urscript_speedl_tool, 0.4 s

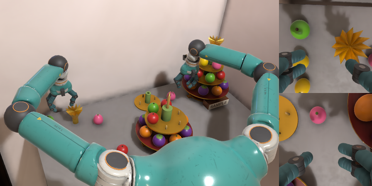R 265 814 1134, -6 98 19, 96 0 29, 36, tips 0 -27 146, 12 26 147, -12 26 146. L -290 831 962, -6 99 14, 91 0 42, 58, tips 0 38 146, 12 -37 147, -12 -37 147. Base. Camera 967, 3 61 79, 100 -6 0

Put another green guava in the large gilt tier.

speedl(in_tool([0.000, 0.000, 0.000, 0.00, 0.00, 0.00]), a=5) # right
rq_move(182) # right
set_thumb([0.000, 0.000, 0.000]) # right
set_index([0.000, 0.000, 0.000]) # right
set_middle([0.000, 0.000, 0.000]) # right
speedl(in_tool([0.090, -0.142, 0.099, 0.04, 0.09, -0.30]), a=5) # left
rq_move(137) # left
set_thumb([0.000, 0.000, 0.000]) # left
set_index([0.000, 0.000, 0.000]) # left
set_middle([0.000, 0.000, 0.000]) # left
set_base([0.000, 0.000, 0.000])
